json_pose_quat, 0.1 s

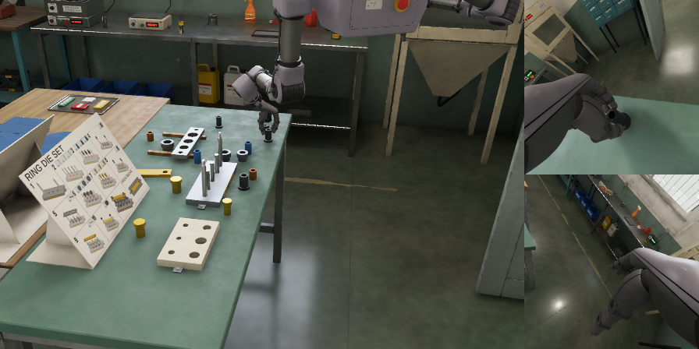R 449 -425 376, 0 0 -100, 100 0 0, 96, tips 15 -12 123, 26 105 124, 5 106 125, -16 106 122, -40 102 103. L 412 136 47, -1 0 -100, -26 97 0, 30, tips 15 -24 124, 22 -68 126, 5 -69 125, -11 -40 66, -27 -38 59. Base. Camera -1314 820 869, 82 -31 -48, -35 -94 2
{"right": {"position": [0.449, -0.425, 0.376], "rotation": [0.000, 0.707, 0.707, 0.000], "gripper": 0.096, "thumb": [0.015, -0.012, 0.123], "index": [0.026, 0.105, 0.124], "middle": [0.005, 0.106, 0.125], "ring": [-0.016, 0.106, 0.122], "little": [-0.040, 0.102, 0.103]}, "left": {"position": [0.412, 0.136, 0.047], "rotation": [0.003, 0.130, -0.992, 0.000], "gripper": 0.030, "thumb": [0.015, -0.024, 0.124], "index": [0.022, -0.068, 0.126], "middle": [0.005, -0.069, 0.125], "ring": [-0.011, -0.040, 0.066], "little": [-0.027, -0.038, 0.059]}, "base": [0.000, 0.000, 0.000]}

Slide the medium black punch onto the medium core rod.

{"left": {"position": [0.413, 0.136, 0.047], "rotation": [0.002, 0.130, -0.992, 0.000], "gripper": 0.021, "thumb": [0.015, -0.028, 0.124], "index": [0.021, -0.062, 0.126], "middle": [0.005, -0.064, 0.125], "ring": [-0.012, -0.040, 0.066], "little": [-0.027, -0.038, 0.058]}}
